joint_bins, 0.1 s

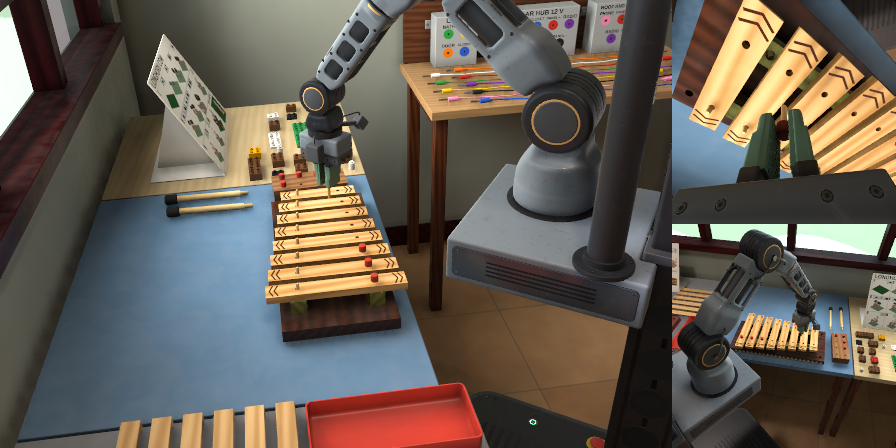R joints -1 40 103 0 37 97, 520 5 136, 0 0 -100, -100 10 0, 12. Torso joints 573. Base. Camera -173 1102 805, 45 -73 -52, -86 -50 -5

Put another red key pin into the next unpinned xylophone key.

120 121 142 128 121 136 1 128 128 128 128
